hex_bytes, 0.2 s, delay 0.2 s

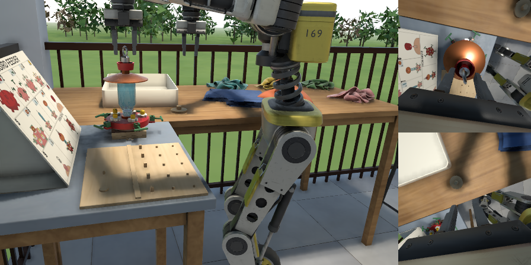R -32 114 1309, 0 100 0, 99 0 11, 36. L -228 91 1031, 0 100 0, 98 0 22, 45. Base. Camera 1163, 1 32 95, 100 -3 0

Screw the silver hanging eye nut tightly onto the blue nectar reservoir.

800800800800800800ACB8007FF7FC801800811FFF800800800
